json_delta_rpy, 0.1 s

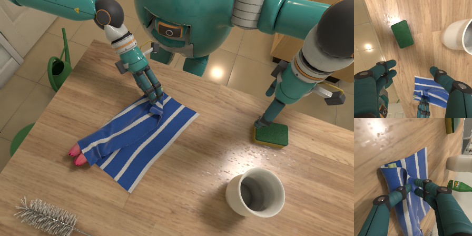R 415 78 49, 29 63 -72, 31 65 69, 3, tips 0 -11 146, 12 10 147, -12 10 147. L 390 354 182, 0 1 -100, 99 -17 0, 70, tips 0 44 145, 12 -42 147, -12 -43 147. Base. Camera 688 223 614, -39 -9 -92, -40 91 8

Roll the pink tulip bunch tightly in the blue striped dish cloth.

{"right": {"position": {"x": 1.3, "y": 3.8, "z": -0.3}, "rotation": {"roll": 0.1, "pitch": -0.2, "yaw": 0.7}, "grip": 0.07}}
